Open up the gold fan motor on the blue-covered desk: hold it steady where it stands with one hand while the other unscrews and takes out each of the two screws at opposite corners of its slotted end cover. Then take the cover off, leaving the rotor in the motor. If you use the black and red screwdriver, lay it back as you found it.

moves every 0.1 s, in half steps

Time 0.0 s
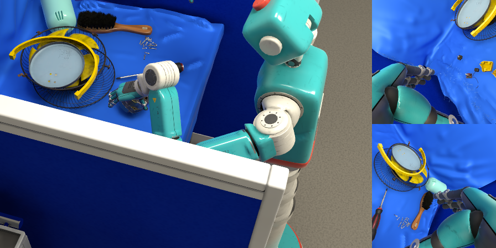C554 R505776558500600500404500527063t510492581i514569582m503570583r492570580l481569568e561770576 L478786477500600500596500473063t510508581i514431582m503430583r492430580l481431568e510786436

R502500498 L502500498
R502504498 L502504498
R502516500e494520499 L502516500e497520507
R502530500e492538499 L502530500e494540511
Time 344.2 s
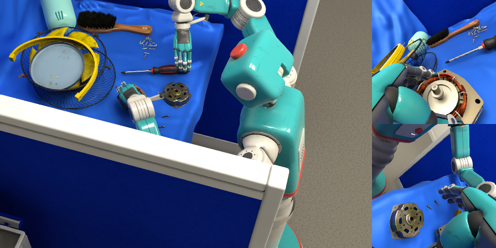C554 R514828552503600502507501400063t510482575i514579576m502580577r491580574l481577560e558807577 L478848532509589544559531425060t509504582i514438584m502430583r491432580l481424562e507843459

hold
L504498497
Lt500474501i499508500r500504501
hold
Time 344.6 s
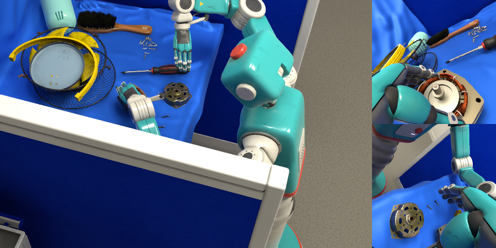C554 R514828552503600502507501400063t510482575i514579576m502580577r491580574l481577560e558807577 L477848532509589544558531425059t511504582i514440584m502431583r491432580l481424562e507843459

hold
L506498499499500506500
L510496500498500513500
L514496502497500519500
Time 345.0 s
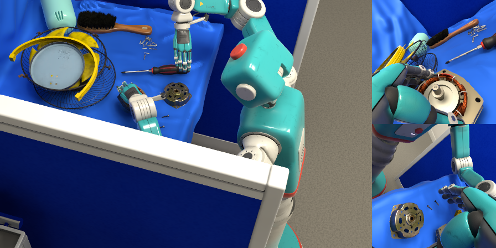C554 R514828552503600502507501400063t510482575i514579576m502580577r491580574l481577560e558807577 L478848532506590543557532425059t510504582i514440584m502430583r491432580l481424562e507843458

L514496502496500523500
L514496502494502523500
L514498502495502521500
L510498500498500513500t499475501m502514500r502504501
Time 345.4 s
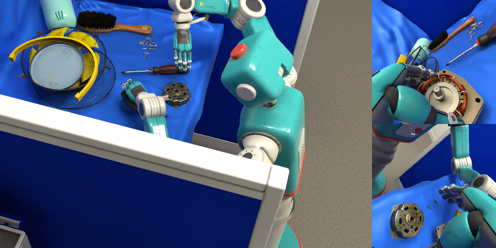C554 R514828552503600502507501400063t510482575i514579576m502580577r491580574l481577560e558807577 L480847533491592539550538423059t510504582i514440584m501430583r491432580l481424562e507844458

hold
L502498498500500502500
hold
hold
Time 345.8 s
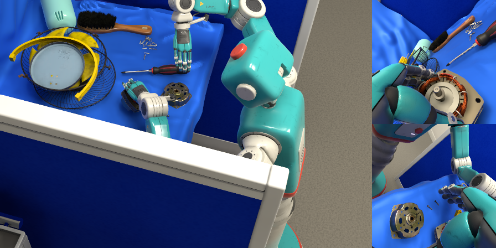C554 R514828552503600502507501400063t510482575i514579576m502580577r491580574l481577560e558807577 L481847533489592539550539422059t510504582i514440584m502430583r491432580l481424562e508844458

L500500498501500496500
L498500498501500492500
L498500498499500492500
L500500498499500494500
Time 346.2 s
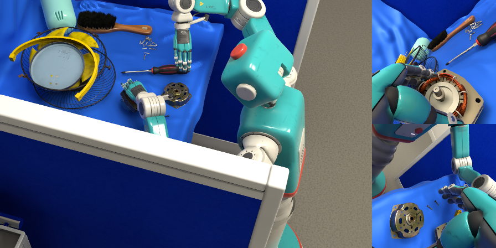C554 R514828552503600502507501400063t510482575i514579576m502580577r491580574l481577560e558807577 L480847533493592538551536422059t509504582i514440584m502430583r491432580l481424562e507843459

L500500498501500496500e496494501
L500498498501500496500e498494500
L502498498e498496502
hold
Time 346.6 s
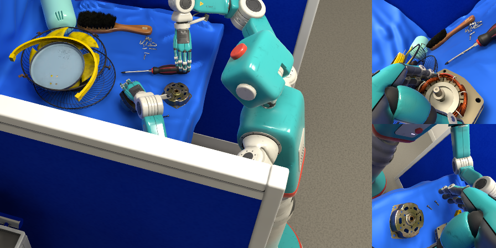C554 R514828552503600502507501400063t510482575i514579576m502580577r491580574l481577560e558807577 L480847533496592538552535422059t509504582i514440584m502430583r491432580l481424562e507842459

hold
hold
L502498498500500500500t500482502i499506500m500512500r501502500
L502500498500500498500t500487502i499503500m500511500
Lt500491501i499501500m501510500r501501500
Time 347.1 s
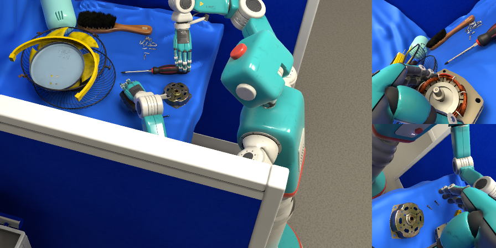C554 R514828552503600502507501400063t510482575i514579576m502580577r491580574l481577560e558807577 L480847533496593538553534422059t509504582i514439583m502430583r491432580l481424562e507842459

L502502498t500494501i500501500m501507500
Lt500498500i500501500m500503500r500501500
Lt500501500i500499500m500499500r500499500l500499499
Lt500503500i500498501m500497499r500497500l500498498
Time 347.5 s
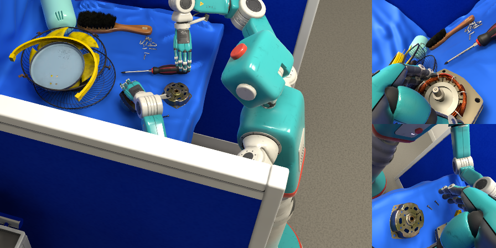C554 R514828552503600502507501400063t510482575i514579576m502580577r491580574l481577560e558807577 L479847533497592538553534422061t509505582i514438583m502429582r491431580l481424562e507842459

Ll500501500
Li500499500l500503503
Lm500502501r500501500l500506505
Li500496499l500505504
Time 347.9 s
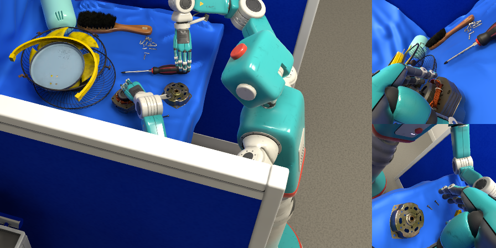C554 R514828552503600502507501400063t510482575i514579576m502580577r491580574l481577560e558807577 L479848533497593538553534422063t509507581i514438584m502427581r491428580l481427565e507842459

Li500494498l500504503
Lt500501500i500493498
Lm501501500
Li500496499
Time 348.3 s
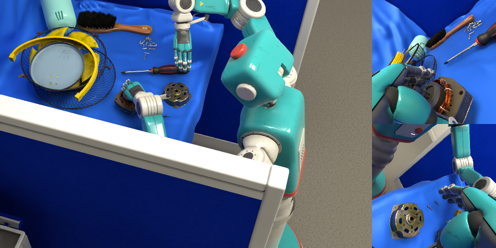C554 R514828552503600502507501400063t510482575i514579576m502580577r491580574l481577560e558807577 L479848533497593538553534422063t509508581i514432583m502429582r491429580l481431567e507842459

Lt501500500
hold
Lt501503498i500495497m500494497r500494497l501497498
Lt500510494i500487492m500487492r501490494l500490492
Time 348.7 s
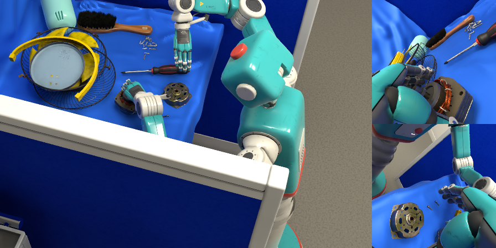C554 R514828552503600502507501400063t510482575i514579576m502580577r491580574l481577560e558807577 L479848533497592538553534422063t510509581i514430582m503429582r491428579l481430567e507842459

Lt499512493i500487492
Li500491493m500493495r500493495
Lt500504497i500496496l499497497
hold
